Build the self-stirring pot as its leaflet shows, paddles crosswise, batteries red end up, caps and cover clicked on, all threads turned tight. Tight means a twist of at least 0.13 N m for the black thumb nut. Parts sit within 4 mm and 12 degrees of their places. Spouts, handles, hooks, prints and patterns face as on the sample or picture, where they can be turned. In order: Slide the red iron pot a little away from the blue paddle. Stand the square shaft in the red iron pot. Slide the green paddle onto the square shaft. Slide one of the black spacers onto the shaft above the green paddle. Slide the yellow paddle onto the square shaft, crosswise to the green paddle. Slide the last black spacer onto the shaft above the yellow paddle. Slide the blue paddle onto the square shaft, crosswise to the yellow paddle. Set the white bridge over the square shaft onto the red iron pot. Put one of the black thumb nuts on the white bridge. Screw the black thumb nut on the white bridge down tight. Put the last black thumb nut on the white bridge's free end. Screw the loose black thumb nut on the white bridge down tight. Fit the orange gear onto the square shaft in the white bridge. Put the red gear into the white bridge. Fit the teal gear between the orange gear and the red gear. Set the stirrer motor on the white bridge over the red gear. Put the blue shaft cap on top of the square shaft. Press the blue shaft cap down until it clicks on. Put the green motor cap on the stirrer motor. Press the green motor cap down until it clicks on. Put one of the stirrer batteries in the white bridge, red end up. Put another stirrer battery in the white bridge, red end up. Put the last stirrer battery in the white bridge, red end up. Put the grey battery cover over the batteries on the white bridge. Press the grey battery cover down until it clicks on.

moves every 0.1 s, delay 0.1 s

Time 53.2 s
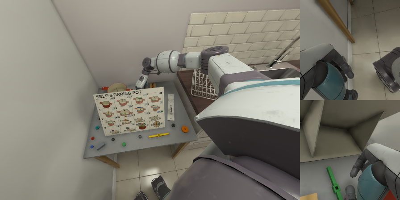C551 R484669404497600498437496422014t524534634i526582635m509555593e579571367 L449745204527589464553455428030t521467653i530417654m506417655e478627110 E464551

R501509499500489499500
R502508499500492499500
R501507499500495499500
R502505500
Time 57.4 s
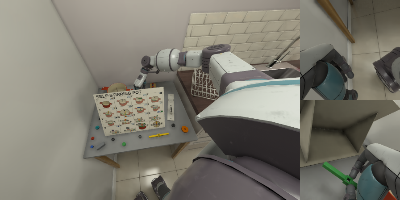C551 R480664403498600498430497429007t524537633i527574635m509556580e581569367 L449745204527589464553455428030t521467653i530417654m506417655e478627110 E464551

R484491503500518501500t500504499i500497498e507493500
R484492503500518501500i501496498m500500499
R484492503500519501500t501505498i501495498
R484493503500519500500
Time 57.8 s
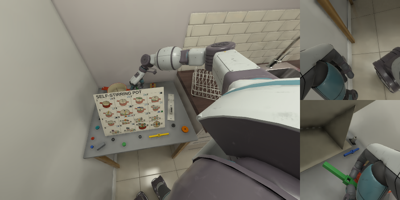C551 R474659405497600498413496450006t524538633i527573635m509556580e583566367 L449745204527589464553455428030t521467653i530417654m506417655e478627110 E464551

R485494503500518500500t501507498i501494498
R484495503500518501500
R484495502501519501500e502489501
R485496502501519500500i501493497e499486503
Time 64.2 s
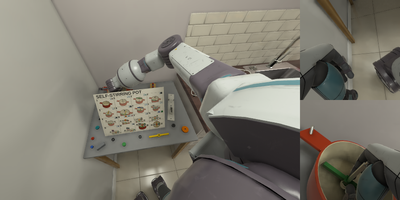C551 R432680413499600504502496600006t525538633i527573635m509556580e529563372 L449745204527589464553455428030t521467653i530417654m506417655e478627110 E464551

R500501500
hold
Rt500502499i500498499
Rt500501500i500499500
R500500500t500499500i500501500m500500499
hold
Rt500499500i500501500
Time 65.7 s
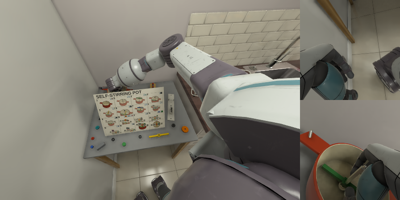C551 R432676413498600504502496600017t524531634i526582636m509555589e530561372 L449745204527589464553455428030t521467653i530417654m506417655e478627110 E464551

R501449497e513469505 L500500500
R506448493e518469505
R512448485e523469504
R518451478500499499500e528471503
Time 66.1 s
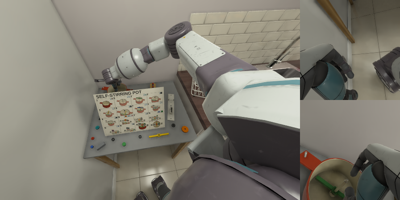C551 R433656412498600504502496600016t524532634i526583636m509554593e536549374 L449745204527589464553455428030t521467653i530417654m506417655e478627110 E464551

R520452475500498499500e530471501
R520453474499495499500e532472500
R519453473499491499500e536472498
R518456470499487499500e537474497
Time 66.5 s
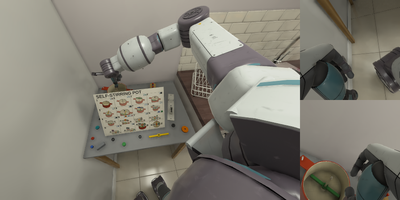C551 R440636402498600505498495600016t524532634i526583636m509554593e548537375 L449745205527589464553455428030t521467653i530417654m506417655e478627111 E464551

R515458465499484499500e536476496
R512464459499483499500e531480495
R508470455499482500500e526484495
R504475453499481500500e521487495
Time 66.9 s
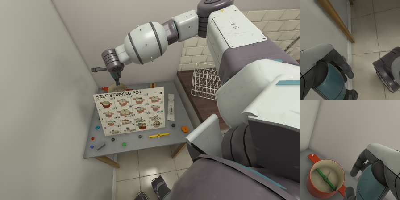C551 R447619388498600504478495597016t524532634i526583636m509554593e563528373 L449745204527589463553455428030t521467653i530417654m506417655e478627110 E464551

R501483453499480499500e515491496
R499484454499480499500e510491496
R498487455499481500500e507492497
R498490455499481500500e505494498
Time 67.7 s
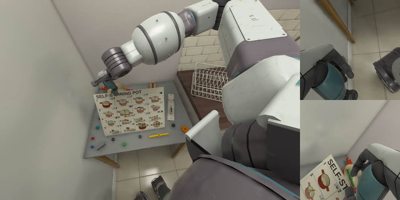C551 R446607350497600503431496572016t524532634i526583636m509554593e570521371 L449745205527589464553455428030t521467653i530417654m506417655e477627111 E464551

R495528465499481500500e489515504
R494534470500480500500e489518505
R494542475499480500500e488523505
R494546479499481500500e488525504
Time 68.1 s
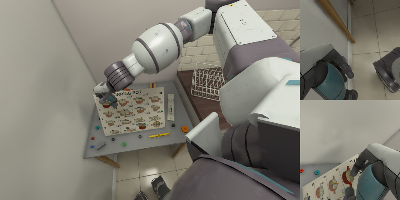C551 R444617335497600502414496550016t524532634i526583636m509554593e566526372 L449745204527589463553455428030t521467653i530417654m506417655e478627110 E464551

R494549481499481500500e486527504
R494552481500482501500e484529503
R494556480500483500500
R493554480500484501500
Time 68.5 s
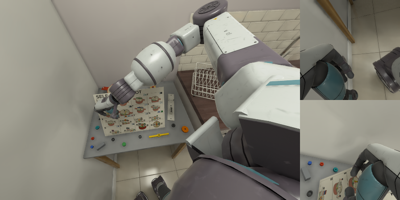C551 R442637326497600501403497525016t524532634i526583636m509554593e560536374 L449745204527589463553455428030t521467653i530417654m506417655e478627110 E464551

R493555480499486500500e479536501
R494554481499490500500e479537500
R494549483500495501500e482539497
R495543485500498501500e488540496
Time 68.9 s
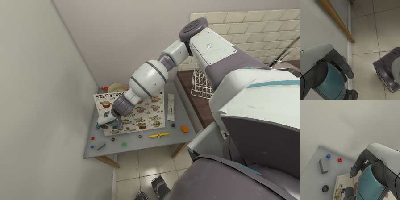C551 R439659318497600500400497506016t524532634i526583636m509554593e550550375 L449745204527589463553455428030t521467653i530417654m506417655e478627110 E464551

R497530489e492531496
R499520492e496520497
R499508497
hold
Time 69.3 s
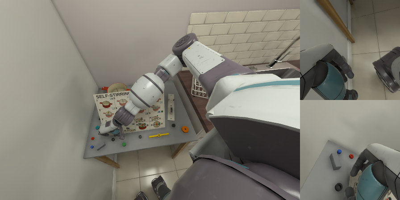C551 R437672313497600500400497504016t524532634i526583636m509554593e546562373 L449745204527589463553455428030t521467653i530417654m506417655e478627110 E464551

hold
hold
R500509498
R500518496
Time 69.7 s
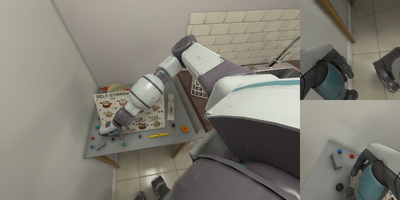C551 R437673313496600500400496504016t524532634i526583636m509554593e546563373 L449745204527589464553455428030t521467653i530417654m506417655e478627111 E464551

R500525495
R499524496
R499520497e496515496
R500513500
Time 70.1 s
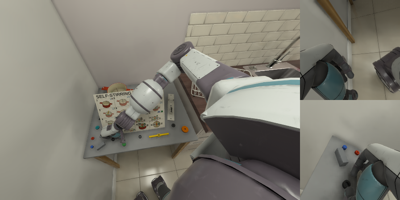C551 R437682311497600500400497504016t524532634i526583636m509554593e545571371 L449745204527589463553455428030t521467653i530417654m506417655e478627110 E464551

R500506501
hold
hold
Rt500504500i500496500
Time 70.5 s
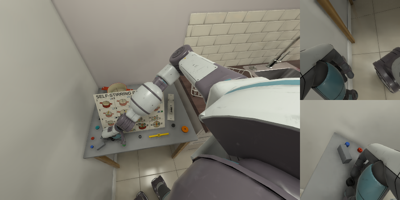C551 R437685311496600500400496504016t524532633i526583636m509554593e544573371 L449745204527589464553455428030t521467653i530417654m506417655e477627111 E464551

Rt500505500i500495500
Ri501495500
Ri501495500
Rt500502500i501495500
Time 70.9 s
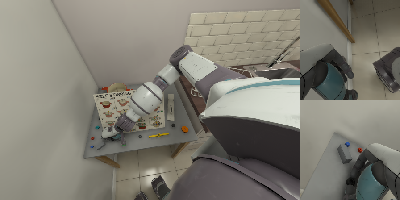C551 R437685311496600500400496504009t524537633i527578635m509554593e544573371 L449745204527589464553455428030t521467653i530417654m506417655e478627111 E464551

Ri500495500
Rt500498500i499500500
Rt500501499i500498499m500500499
Rt500504498i501496498m500500496
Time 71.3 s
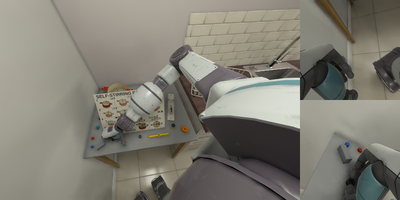C551 R437685311496600500400496504007t524537633i527575635m509554593e544573371 L449745204527589464553455428030t521467653i530417654m506417655e478627111 E464551

Rt500506497i501494497
R500496500m500500496
R500487501t501507498i501494498m500500496
R501474503m500500496
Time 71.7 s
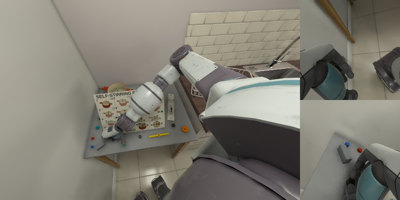C551 R437684311496600500400496504005t524538632i527573635m509554588e545573371 L449745204527589464553455428030t521467653i530417654m506417655e478627110 E464551

R502463505m500500496e503469507
R502454507i501493497m500500496e504459508
R502447508e506454507
R503443508500500499500m500500496e509450505
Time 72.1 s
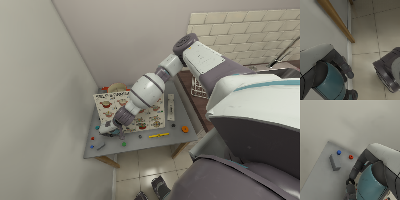C551 R438668313496600500400496504004t524539633i527573635m509554582e547562373 L449745204527589464553455428030t521467653i530417654m506417655e478627110 E464551

R504442508e510448503
R503442509e510447501
R503443509m500502499e511447499
R503443510e512446496
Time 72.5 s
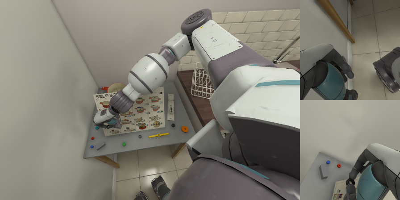C551 R439644317496600501400496504005t524539633i527573635m509554579e552541375 L449745204527589464553455428030t521467653i530417654m506417655e478627111 E464551

R502442513e514444493
R501447521
R500453530e525462490
R499462542e530480492
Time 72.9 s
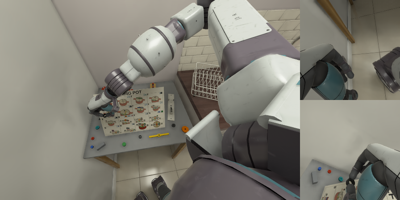C551 R440621324496600501400496504005t524539633i527573635m509556579e559520373 L449745204527589464553455428030t521467653i530417654m506417655e478627110 E464551

R498471551e527490493
R497481555500500500500e523499496
R496485557e518503497
R496491557
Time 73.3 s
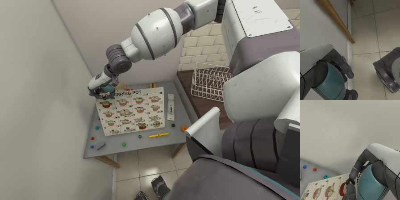C551 R439610345496600501400496504005t524539633i527573635m509556579e570514370 L449745205527589464553455428030t521467653i530417654m506417655e477627110 E464551

R496492558
R496491559
R497492558
R497492558e498507502
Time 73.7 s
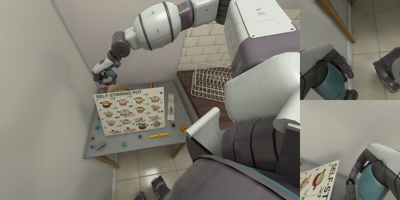C551 R438607369497600500400497504005t524539633i527573635m509556579e573516369 L449745204527589464553455428030t521467653i530417654m506417655e478627111 E464551

R497493558e495508503
R495498557e491513504
R494508555e487518506
R493522549e483522507
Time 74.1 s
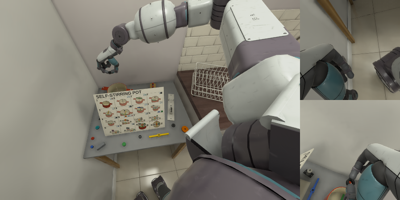C551 R436605392497600500400497504005t524539633i527573635m509556579e572520371 L449745205527589464553455428030t521467653i530417654m506417655e477627111 E464551

R493540539e480527508
R492549529e480529506
R491553519e480530505
R492556513e480531504
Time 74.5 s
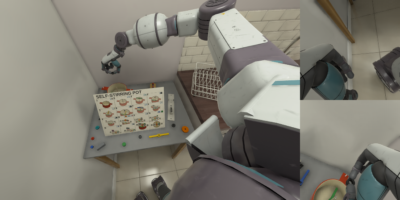C551 R434621407497600500400497504005t524539633i527573635m509556579e564531373 L449745204527589464553455428030t521467653i530417654m506417655e478627110 E464551

R492559509e480533503
R492555508e481532501
R492552507e482531500
R494544505
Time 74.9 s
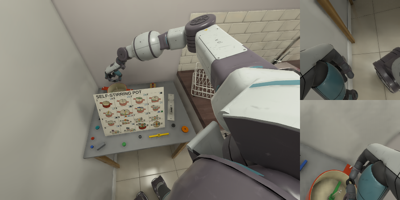C551 R430644412497600500400497504005t524539633i527573635m509556579e555545375 L449745205527589464553455428030t521467653i530417654m506417655e478627111 E464551

R496532504
R498517503
hold
R500503499
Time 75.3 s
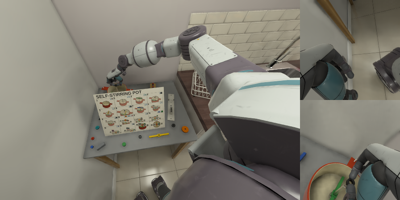C551 R429655414497600500400497504005t524539633i527573635m509556579e551554374 L449745204527589464553455428030t521467653i530417654m506417655e478627110 E464551

hold
hold
hold
R500504500500500501500
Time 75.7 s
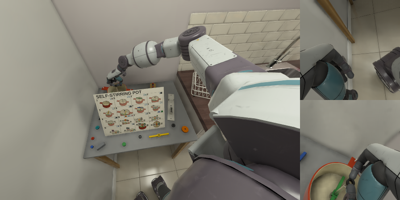C551 R429655413497600500400497504005t524539633i527573635m509556579e550554374 L449745204527589464553455428030t521467653i530417654m506417655e478627110 E464551

R499507499500501502500
R500510499
R499509500501500501500
R500513500
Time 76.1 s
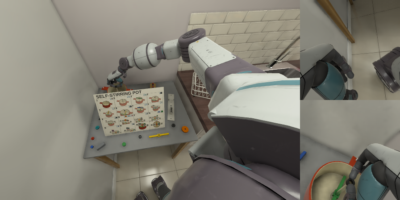C551 R429658413495600501400495505005t524539633i527573635m509556579e551556374 L449745204527589464553455428030t521467653i530417654m506417655e478627110 E464551

R500519499e495511498
R500526500e494516498
R500530501500500501500e494520497
R501533499
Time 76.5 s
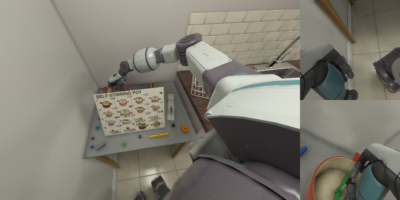C551 R428666414495600501400495504005t524539633i527573635m509556579e549561374 L449745204527589464553455428030t521467653i530417654m506417655e478627111 E464551

R500524501
R499516501
R501514499
hold
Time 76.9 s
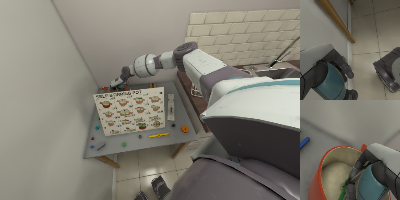C551 R429677413494600501400494504005t524539633i527573635m509556579e547569372 L449745204527589463553455428030t521467653i530417654m506417655e478627110 E464551

R500501500
hold
hold
Rt501503499i501497498
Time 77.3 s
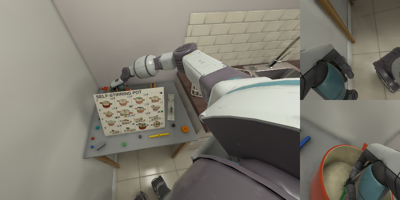C551 R429677413494600501400494504005t524539633i527573635m509556579e547570372 L449745204527589464553455428030t521467653i530417654m506417655e478627110 E464551

R500499500t501500500i500499500
Rt500499500i500501500
hold
Rt500499500i500501500
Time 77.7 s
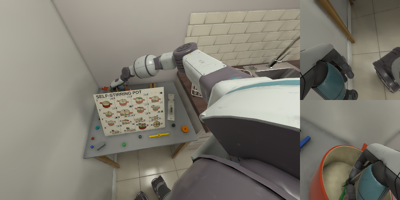C551 R429677413494600501400494504008t524537633i527574635m509556579e547570372 L449745204527589464553455428030t521467653i530417654m506417655e478627110 E464551

Ri500501500
Rt500494501i499505500m500500501
R500497500t500497500i500503500
R500490500t500496500i499506500m500499505
R500479500t500500499m500500507
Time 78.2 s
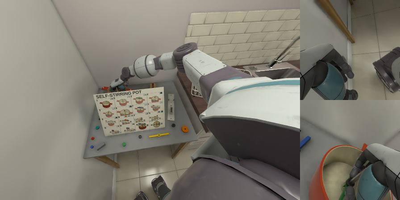C551 R429677413494600501400494504014t524533634i526578636m509556579e547570372 L449745204527589464553455428030t521467653i530417654m506417655e478627110 E464551

R500468500t500501500m500500507e507476504
R501459499m500500507e510469505
R504452495m500499506e514464505
R509451490e521462504
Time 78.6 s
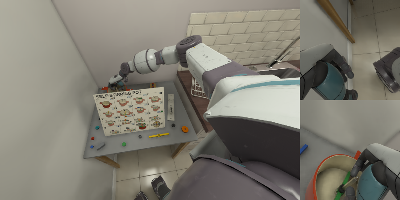C551 R428665413494600501400494504015t524533633i526582636m509555588e550561373 L449745205527589464553455428030t521467653i530417654m506417655e478627110 E464551

R515450484m499499502e527459502
R520452478e531461499
R521452476499498500500m500500501e533465497
R521453476499495500500e533471495
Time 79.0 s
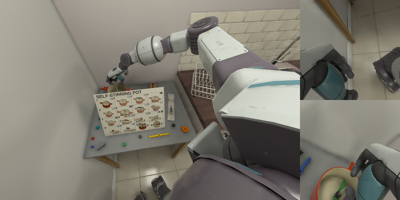C551 R434645407494600502400494504014t524533633i526582636m508554592e561545374 L449745204527589464553455428030t521467653i530417654m506417655e478627110 E464551

R522456475499492499500
R523457473500488498500
R527461470499486498500
R530468466499484498500e532494491
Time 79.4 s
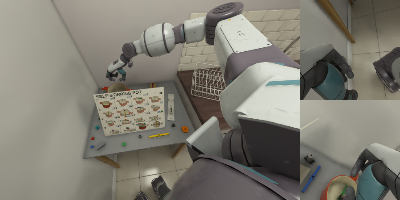C551 R443626397494600502400494494015t524534633i526582636m509554593e574535372 L449745204527589464553455428030t521467653i530417654m506417655e478627110 E464551

R533474463499483498500e531495490
R533479461499482498500e529497490
R534485461499481497500e527500491
R533488462500480497500e524501491
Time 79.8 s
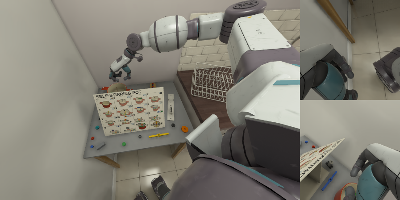C551 R456614382496600501404496471015t524534633i526582636m509554593e588533368 L449745205527589464553455428030t521467653i530417654m506417655e477627111 E464551

R532490463500481498500e522502491
R531490464500481498500e520501491
R531493464499481497500e518502492
R530491465500481498500e517501492
